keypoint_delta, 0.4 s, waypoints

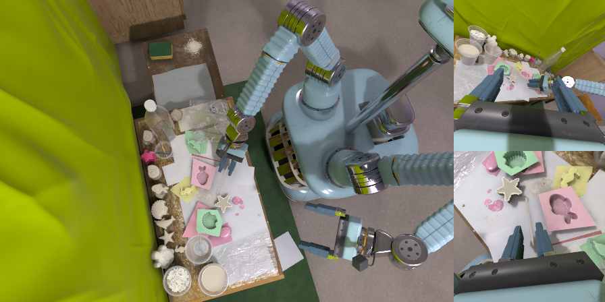R 1 1074 216, -21 80 -56, -93 1 36, 26. L 207 800 14, -90 35 26, 10 -42 90, 94. Camera 1118, 0 97 26, 100 0 0

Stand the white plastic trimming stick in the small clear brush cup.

R500509500499500499499500499 L500500500500500501500500501
